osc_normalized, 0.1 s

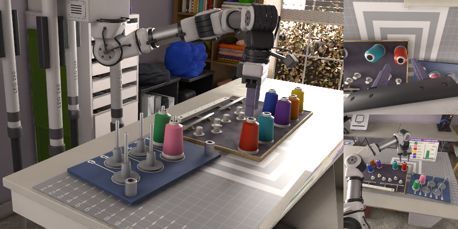R 835 -98 128, 0 -1 -100, 27 -96 1, 57. Base. Camera 1244 -1022 436, -55 77 -32, 81 59 4

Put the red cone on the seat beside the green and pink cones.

[0.004, -0.001, -0.016, 0.000, 0.000, 0.000, -0.03, 0.000, 0.000, 0.000]
